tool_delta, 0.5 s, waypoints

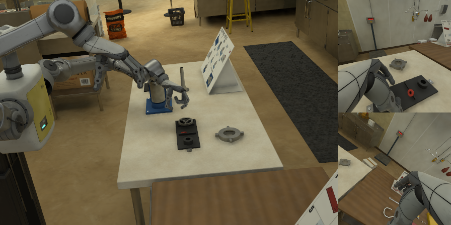R -182 404 1010, 0 100 0, 100 0 1, 104, tips 9 -10 133, 25 112 135, 7 113 135, -11 113 131. L -40 807 1629, -3 84 -54, -100 2 7, 21, tips 15 -23 124, 18 -72 123, 6 -47 79, -11 -44 71. Base. Camera 1794, -4 45 89, 100 10 0

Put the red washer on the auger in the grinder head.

R500500500500500500500 L504481569505516491497t501495498i500498501m500500500r500500501 B500500500
